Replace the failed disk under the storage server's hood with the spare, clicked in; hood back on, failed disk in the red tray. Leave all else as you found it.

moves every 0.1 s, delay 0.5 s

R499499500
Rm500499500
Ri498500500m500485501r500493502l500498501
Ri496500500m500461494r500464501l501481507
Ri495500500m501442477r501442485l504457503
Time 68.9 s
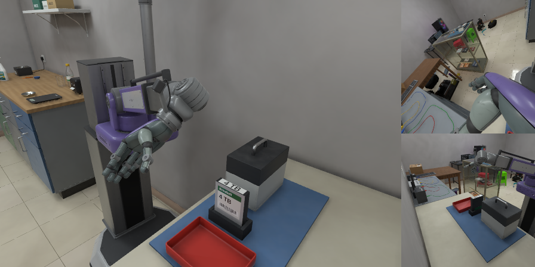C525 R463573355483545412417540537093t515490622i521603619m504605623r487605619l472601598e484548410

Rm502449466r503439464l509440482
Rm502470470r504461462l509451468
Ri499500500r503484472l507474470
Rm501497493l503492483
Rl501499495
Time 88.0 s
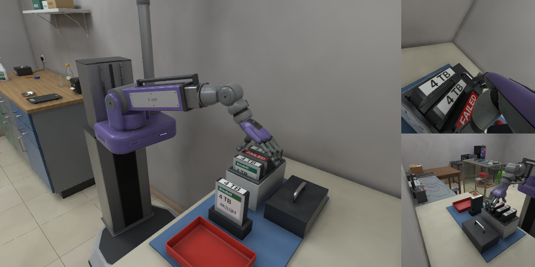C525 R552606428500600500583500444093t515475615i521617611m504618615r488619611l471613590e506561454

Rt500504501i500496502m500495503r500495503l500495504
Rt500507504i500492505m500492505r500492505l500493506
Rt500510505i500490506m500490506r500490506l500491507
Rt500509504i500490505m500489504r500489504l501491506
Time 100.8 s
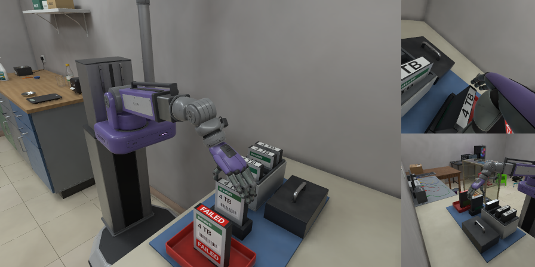C525 R526609389500600500574500433093t515486619i521612613m504615616r488615614l472610592e487562424

Rt500491497i500506497m500500501r500496502l500498502
Rm500495503r500491504l500494505
Rt500499500m500492505r500488504l500492506
Rm500490504r500489502l500492505
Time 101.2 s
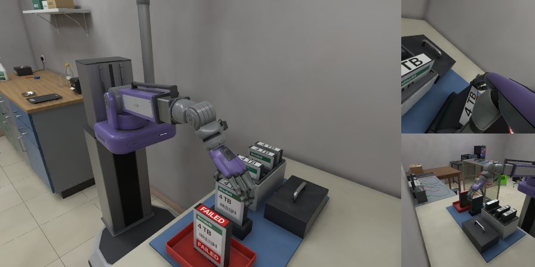C525 R525611389500600500574500433093t515492621i521607615m504612618r488613616l472608594e487564424

Rt500499499i500501499m500489502l500492504
Rt499500500m500499500l500495503
Rt500518505i500494503m500496501r500507500l500504498
Rt501536505i500485505m500491501
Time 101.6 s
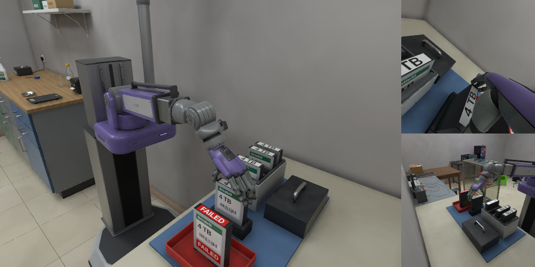C525 R526611389500600500574500433093t515483618i521613613m504610620r487607618l472605596e487564424

Rt503548501i500479506m500486502
Rt502542499m500485502
Rt502548497i500478506m500476500r500498500l500498501
Rr500494500l500496502
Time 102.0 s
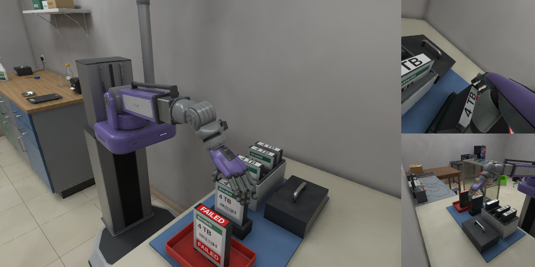C525 R526611389500600500574500433093t515482618i521614612m504605622r487599619l472596601e487564424

Rt502548496r500493500l500495503
Rt502549496m500478501
hold
R499500500
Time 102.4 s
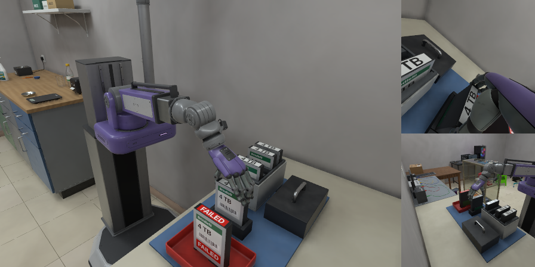C525 R525611389499600501574501433093t515494622i521606615m504605622r487606619l472602598e487564424

R499495500
R499488500
R499474500
R499461500
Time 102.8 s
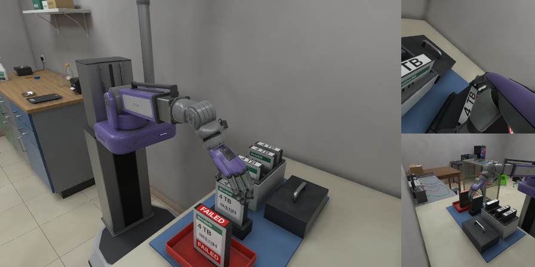C525 R525610389500600501574501433093t515493623i521606617m504604622r487599619l472597601e487564424

R499448500
R499442500t500549495i499479504
R498440501
R499442502
R502444506
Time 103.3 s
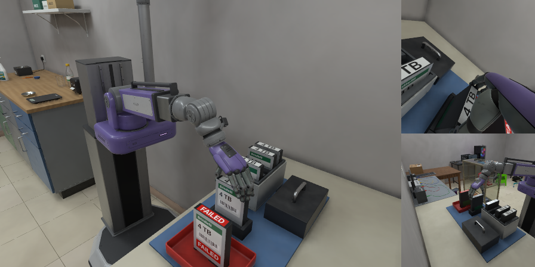C525 R526607389500600501574501433093t516493623i521605617m504604622r487599619l472597601e487560424

R507449512i500480504m501477500
R516462526
R523478538
R528490545
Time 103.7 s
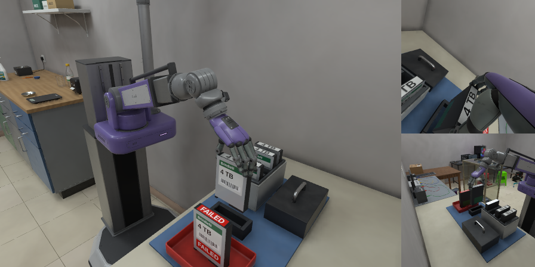C525 R525585389500600500574500433093t515494623i521606617m504604622r487599619l472597601e488543424

R529495546
R529497546
R528498546
R526501541
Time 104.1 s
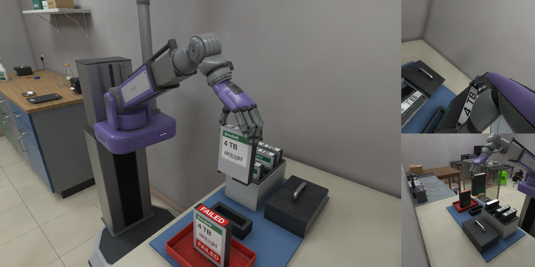C525 R529566394500600500574500433093t514494623i521606617m504604622r487599619l472597601e491527427

R521505534t502548496i499480504m501476501
R512508521
R504509510
R499506501
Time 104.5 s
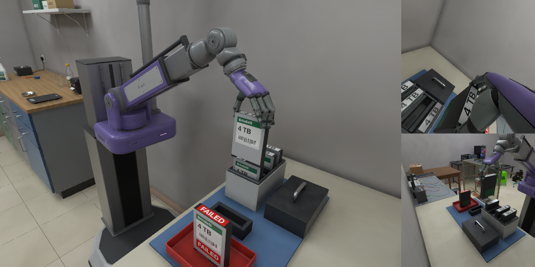C525 R541564413499600500574500432093t514494623i521606617m504604622r487599619l472597601e500525443

hold
hold
hold
hold
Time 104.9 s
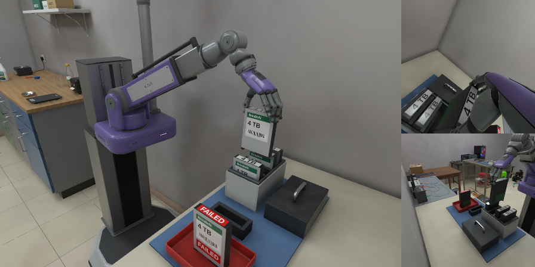C525 R550566426500600500574500433093t514494623i521606617m504604622r487599619l472597601e508528454

hold
R498496500
hold
hold
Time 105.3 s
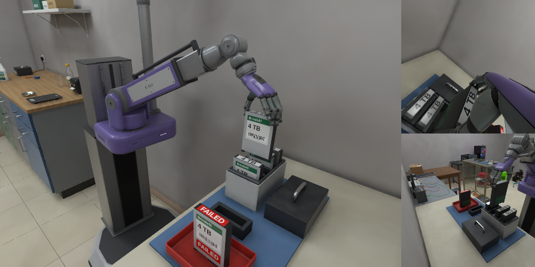C525 R550569427500600500574500433093t515493623i521606617m504604622r487599619l472597601e508530455

hold
R498503499
R497510499502500499500i499481504m501475501
R497521499
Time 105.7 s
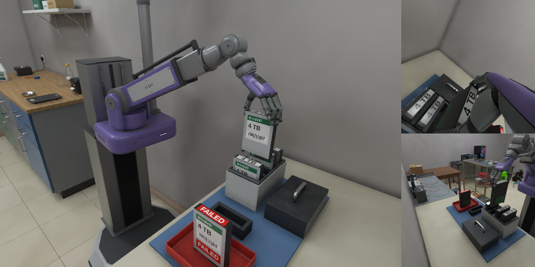C525 R550569427500600500574500433093t515493623i521606617m504604622r487599619l472597601e508530455

R497528499503500498500
R498527500
R498522500
R498518500
R498519500
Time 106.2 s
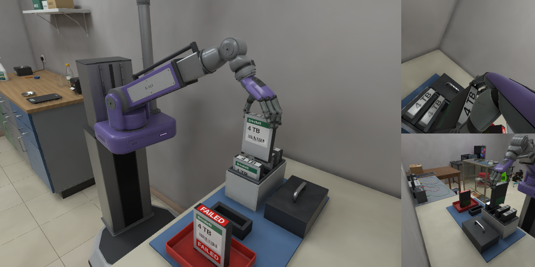C525 R550572427500600502574501433093t515493623i521606617m504604622r487599619l472597601e507531454

R498525500
R499531500
R499533500
R499532500
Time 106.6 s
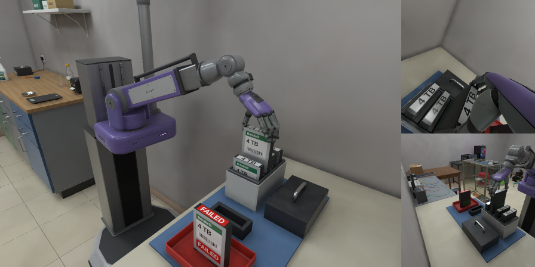C525 R550584427502600504574501433093t515493623i521606617m504604622r487599619l472597601e506541453

R498526499
R498520499
R498514499
R499511499
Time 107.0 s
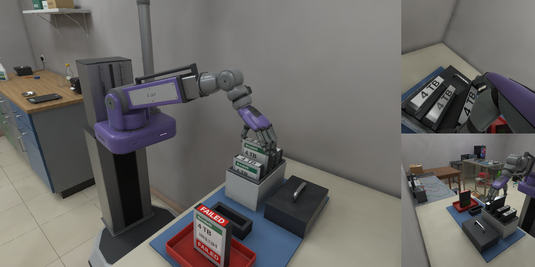C525 R550596427501600504574502433093t515493623i521605617m504604623r487599619l472597601e505550454

R499512499t501548496i499483504m501474501
R499515499t503551495i499478504m500480500
R499515499
R499515498501500501500
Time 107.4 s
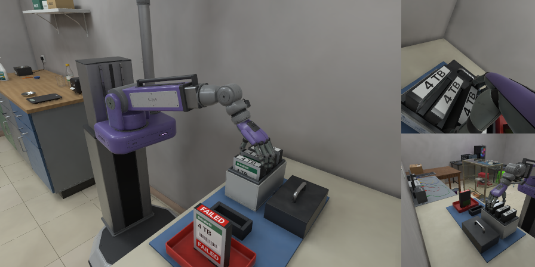C525 R550607427502600504574501433093t515493623i521605617m504604623r488599619l472597601e505560454

hold
hold
R499511498
R499508498
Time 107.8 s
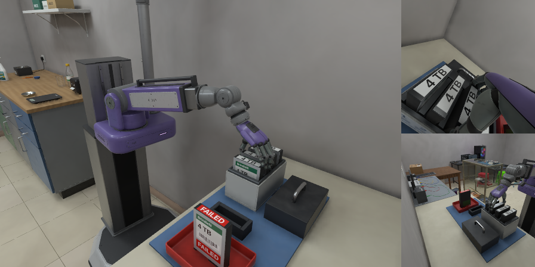C525 R550608427503600503574500433093t515493623i521606617m504604622r488599619l472598600e505562454

R499504498
R499499498
R499496498
R499494498
R499494498
hold
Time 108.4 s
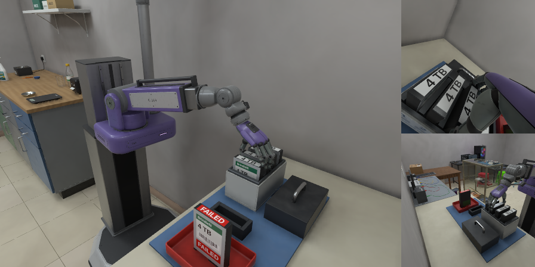C525 R550608427502600502574500433093t516493623i521606617m504604622r488599619l472598600e505562454

hold
R499496499t501526501i500490503m500490501l501500500
R499497499t500499500i500499500m500499500l500501500
Ri500501500m500501500r500501500
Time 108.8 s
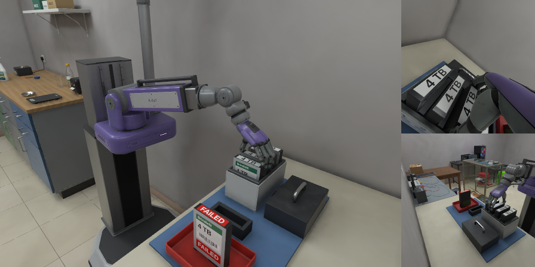C525 R550607427502600503575501433093t515493623i521605617m504604622r488599619l472598601e504561454

R499498499i500500499
Rt500501500i500501499m500501500r500502500l500501500
R499498499t500501499i500501499m500501500r500502500l500501499
R499493499t500496497i500505497m500505499r500505500l500504498
R499486499t501492495i500508495m500509496r499512497l500507496
R500475498500502500500t498492495i500507496r499513495l500510493
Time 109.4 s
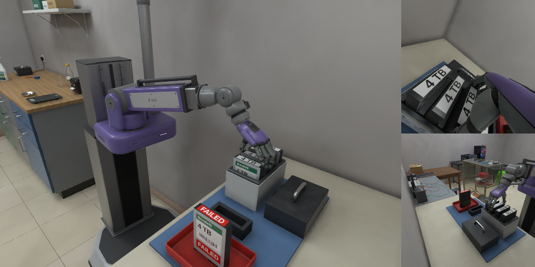C525 R550607427502600503574501433093t516490622i521606617m504604622r488599619l472598600e504561454

R503468496500505499500t498496497i500504498
R508474491500510497500t499499500i500501501m500501499r500504497
R512486487500515496500i500499502
R515494484500517495500i500498502
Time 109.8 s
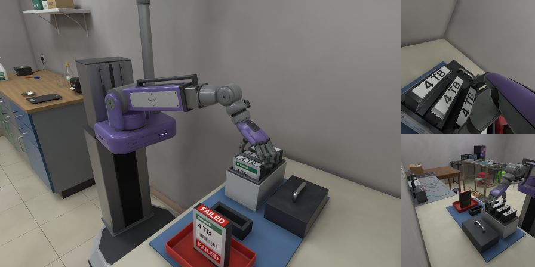C525 R550606426502600503574501433093t516489621i522608615m504606622r488602619l472600600e505560454

R516497484499518495500i500497501
R515498484499519495500
R514499485499519496500
R513500486500518496500
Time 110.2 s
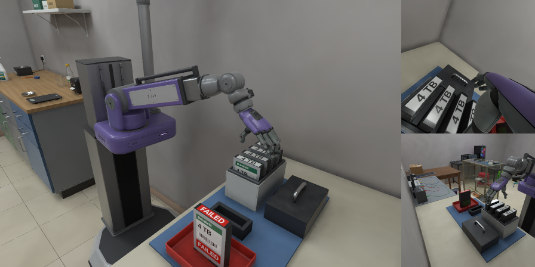C525 R551596425503600503569500428093t514482617i522615612m504614618r487614615l471609593e507552453

R513500487500518495500
R512499487500518495500
R511499488499518495500r500499500
R510499489499518496500
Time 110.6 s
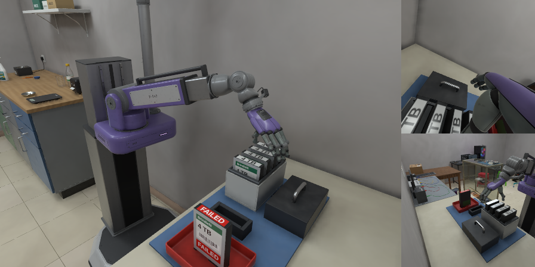C525 R558594418511599501549496413093t515481618i521612614m504614618r488615614l471610593e515552452

R510500491500518496500
R509500492500518496500
R509500493500519495500
R508500494500519495500
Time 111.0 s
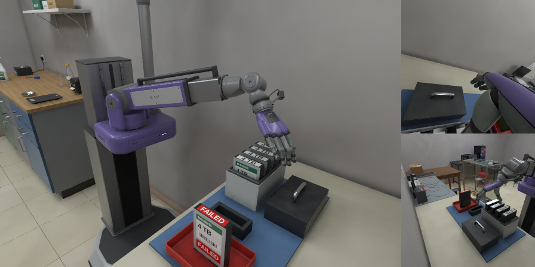C525 R564594413517599498524494403093t515481618i521612614m504614618r488615614l471610593e524552451

R508500495500518495500
R507501496500518496500
R507501498500518496500
R507501500500518496500
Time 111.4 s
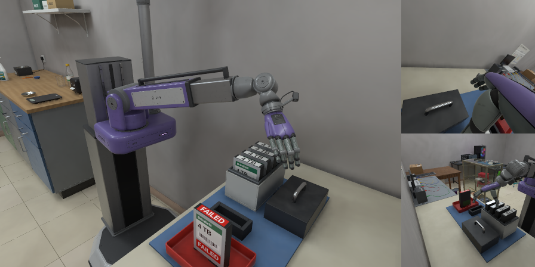C525 R569594409521598494502493400093t515482618i521612614m504614618r488614614l471610593e533553451

R507501500500518495500
R507502501500518495500
R507504502500517496500
R506511503500515497500
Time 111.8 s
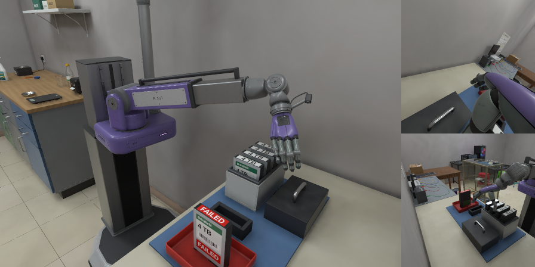C525 R573595406525596487471494404093t515482618i521612614m504614618r488614614l471610593e542554451

R503520502500512497500
R500530502500507498500
R498535502
R497529502
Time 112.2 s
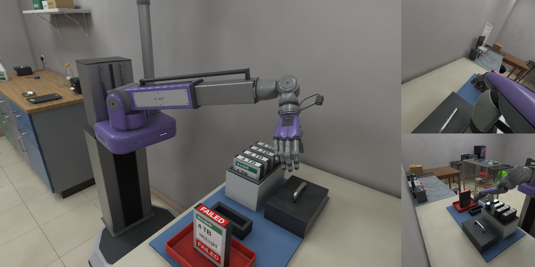C525 R576596406527594480448497415093t515482618i521612614m504614618r488614614l471610593e551555451

R497519501
R497509501
R498502500
hold
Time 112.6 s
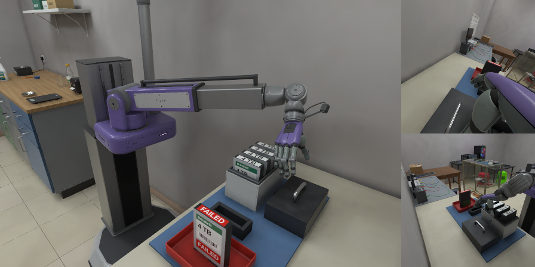C525 R579604407527593475434499425093t515482618i521612614m504614618r488614614l471610593e557561452

hold
Ri499500501m500499500
Rt500502501i498498502m500484503r500493503l500499501
Rt500505503i496495504m500454498r499470505l501483509
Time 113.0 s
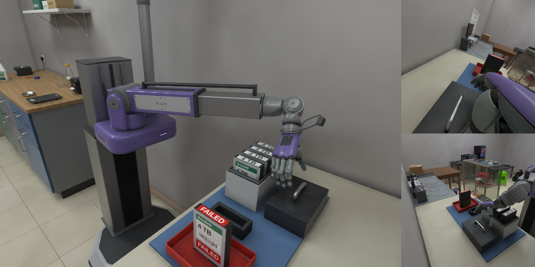C525 R578613407527593475433499425093t515482618i521612614m504614618r488614614l471610593e557569452

Rt501507504i495493504m501435481r501438492l504453509
Rt503506503i496494503m502445473r503429466l508433490
Rt501504502m502466471r504450461l509443471
Rt499502501r502478471l506469473
Rr501495489
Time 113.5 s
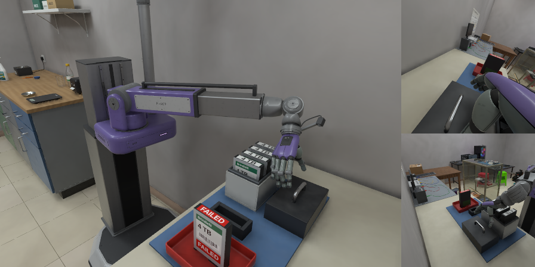C525 R578613407527593475434499425093t515482618i520611615m504605620r488610616l472609593e557569452

Rm500499497r500499496
R500502499l502499498
R502508498501500500500r500500498l502499498
R505515496l502499497
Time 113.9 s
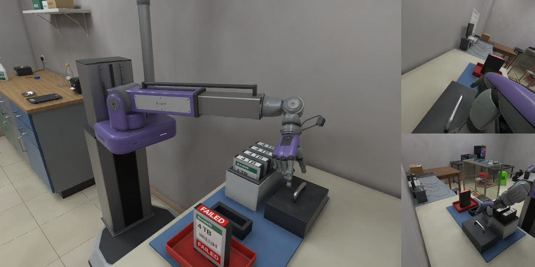C525 R578613407527593475434499425067t516489622i516604618m506539592r490534586l479538583e557569452

R506521495
R506522495l502500498
R504519495l502500498
R502512497
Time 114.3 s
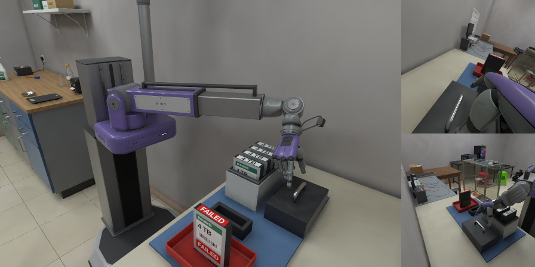C525 R578614407527593475434499425065t515490622i515604618m506536587r491532579l480533575e557570452

hold
R499500500l501500499
hold
hold
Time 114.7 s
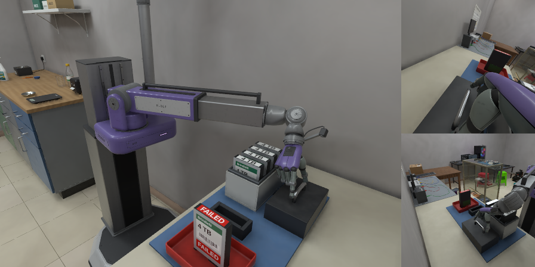C525 R581623405527593476434500425065t515490622i515604618m506537587r491532578l481532573e560576450

Rt500504500i500497501
R499498500t500507500i500493502
Rt500510500i500491503
Rt500510499i500502499
Rt500503501i500498501m500500499l501500499
Rt500511502i500487503m500498496r500499497l502500497
Rt501519502i501475505r500499496l502499496
